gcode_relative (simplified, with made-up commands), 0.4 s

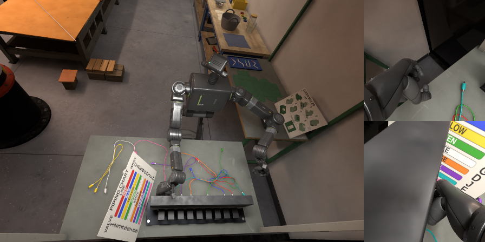R 672 -285 894, 35 21 -91, -6 -97 -24, 1, tips 17 34 106, 18 57 108, 7 45 62, -10 43 56, -22 42 51. L 542 362 963, 29 -19 -94, -24 -96 12, 14, tips 17 -27 106, 17 -68 108, 6 -43 74, -10 -40 66, -22 -39 60. Base. Camera 869 -356 2057, -56 14 -81, 3 99 15

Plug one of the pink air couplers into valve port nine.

T1 G91 G1 X-0.6 Y0.1 Z0.6 A0.0 B0.0 C0.0 S0.2
T2 G91 G1 X-0.8 Y0.2 Z0.4
